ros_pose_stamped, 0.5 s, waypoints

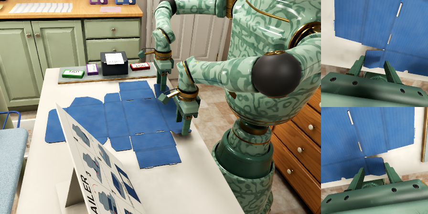R 413 -141 49, 0 4 -100, -1 -100 -4, 56. L 412 139 48, 0 -4 -100, 1 -100 4, 57. Base. Camera 691 795 606, -24 -79 -57, -97 25 6
right_pose: {position: {x: 0.4131, y: -0.1410, z: 0.0487}, orientation: {x: -1.000, y: 0.004, z: -0.001, w: 0.019}}
right_gripper: {position: 0.0565}
left_pose: {position: {x: 0.4120, y: 0.1390, z: 0.0476}, orientation: {x: 1.000, y: 0.003, z: 0.001, w: 0.020}}
left_gripper: {position: 0.0565}
base: {forward: 0.0000, left: 0.0000, turn_left: 0.000}

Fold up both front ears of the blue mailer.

right_pose: {position: {x: 0.4126, y: -0.0982, z: 0.0798}, orientation: {x: -0.993, y: 0.005, z: 0.000, w: 0.121}}
right_gripper: {position: 0.0424}
left_pose: {position: {x: 0.4121, y: 0.0956, z: 0.0781}, orientation: {x: 0.993, y: 0.000, z: -0.002, w: 0.117}}
left_gripper: {position: 0.0421}
